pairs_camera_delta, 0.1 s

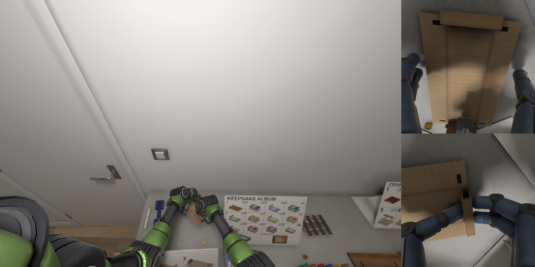R 28 506 935, 16 83 54, 68 31 -67, 7, tips 0 -13 129, 12 11 130, -12 12 130. L -56 456 1004, 3 76 65, 71 -47 52, 126, tips 0 75 146, 12 -74 147, -12 -74 147. Base. Camera 1043, 0 -74 -68

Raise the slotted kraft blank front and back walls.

R: position x=-2 y=-16 z=-12 rotation rx=-0.9 ry=+0.2 rz=-0.2 grip=-7 thumb thumb_x=+0 thumb_y=+2 thumb_z=-1 index index_x=+0 index_y=-2 index_z=-1 middle middle_x=+0 middle_y=-2 middle_z=-1 | L: position x=-1 y=+9 z=+7 rotation rx=+0.4 ry=-0.5 rz=-0.5 thumb thumb_x=+0 thumb_y=+0 thumb_z=+0 index index_x=+0 index_y=+0 index_z=+0 middle middle_x=+0 middle_y=+0 middle_z=+0 | base forward=+0 left=+0 turn_left=+0.0
